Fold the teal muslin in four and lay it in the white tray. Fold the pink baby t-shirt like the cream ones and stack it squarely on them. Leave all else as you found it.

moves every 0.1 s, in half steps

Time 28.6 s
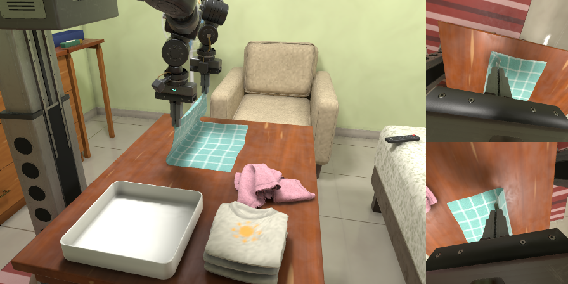C526 R477597475495600501404494526002e485502420 L497597555495600502596505474002e497500607

R537520489500500504500e500492491 L539520488500500504500
R536526490501500506500e500496496 L536526490500500504500
R534528491 L534530491502500504500
R532530492502500504500 L532532492502500504500
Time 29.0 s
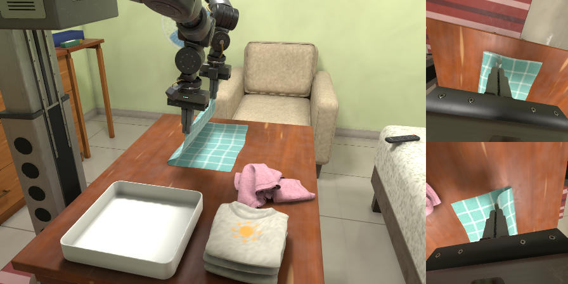C526 R484602473491600502404491526002e484503420 L504602553491600502596509474002e499502602

R531532490503500505500 L532532492503500505500e511502469
R531532490 L531530490
R531532490500500504500 L531530490502500504500
R529534491500500504500 L528534492500500504500
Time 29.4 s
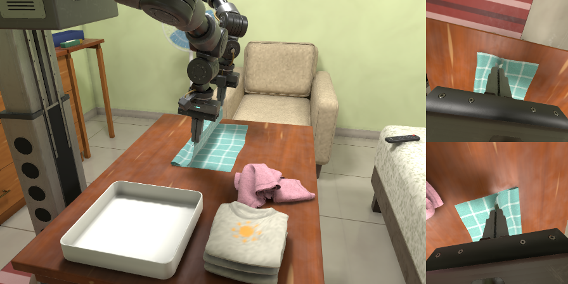C526 R491609471487599503404487526002e483507421 L511609551488599504596513474002e501505595

R528534494502500504500 L530534493500500504500
R528534492502500504500 L530534493502500504500
R528536492500500504500 L529534491502500504500
R528536492500502504500 L528534489502500504500
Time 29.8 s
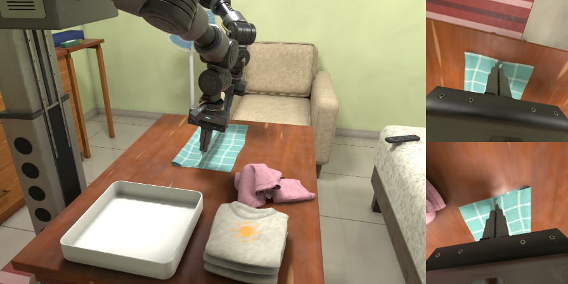C526 R497616469484599504405483526002e483511424 L517615549484599504595516474002e501510587

R528532492 L526534493
R523528492501500502500 L522530495501500502500
R518524495501500502500 L518524495
R512518498501500502500 L513518495501500502500
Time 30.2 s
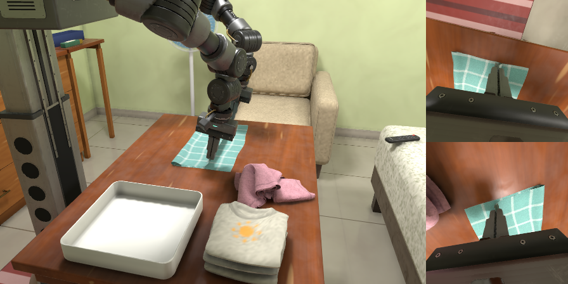C526 R501621468482598505405482526002e482515429 L521621548483598505595518474002e502514579

R508512498 L508510498
hold
hold
L500502500
